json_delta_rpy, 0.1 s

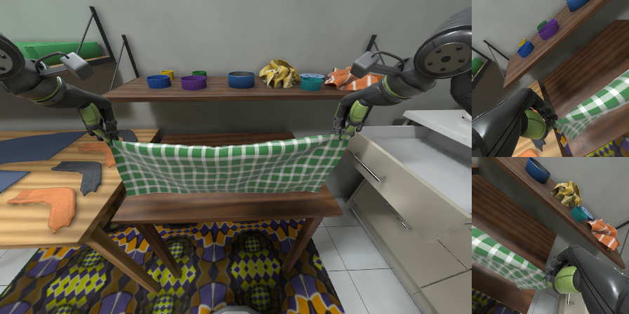R 467 -277 1037, -1 0 -100, 100 2 -1, 0, tips 16 43 125, 22 56 125, 5 58 125, -13 52 122, -27 54 109. L 452 318 1036, -1 0 -100, -100 -2 1, 0, tips 12 -44 122, 21 -51 126, 4 -52 125, -12 -47 122, -27 -49 109. Base. Head 0 38. Camera 108 0 1243, 79 0 -62, 0 -100 0

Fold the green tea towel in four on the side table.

{"right": {"position": {"x": -8.7, "y": -0.5, "z": -1.0}}, "left": {"position": {"x": -8.4, "y": 0.0, "z": -0.9}, "rotation": {"roll": -0.2, "pitch": 0.0, "yaw": 0.0}}}
